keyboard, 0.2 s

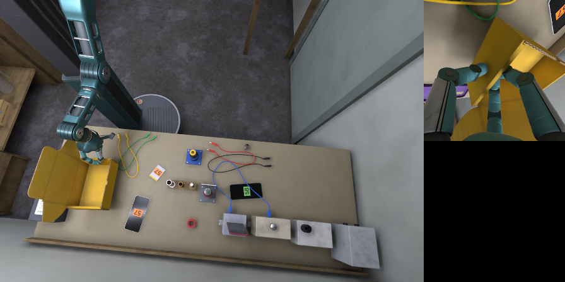R -511 952 199, -6 85 -52, -3 -52 -85, 8, tips 0 -21 152, 6 3 153, -7 4 152. Base. Camera 1072, 1 95 30, 100 -1 0

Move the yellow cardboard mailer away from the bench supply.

> a29 f4 w5 i1 e1 x8
